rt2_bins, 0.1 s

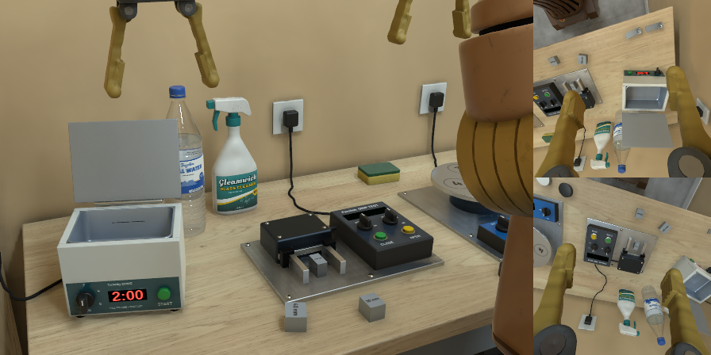R 428 45 1360, 0 0 -100, 0 100 0, 100. L 393 443 1335, 0 -1 -100, 1 100 -1, 96. Camera -228 579 1483, 85 -36 -39, -39 -92 0

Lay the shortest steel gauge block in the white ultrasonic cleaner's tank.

0 128 128 128 128 128 128 0 134 117 118 125 127 116 25
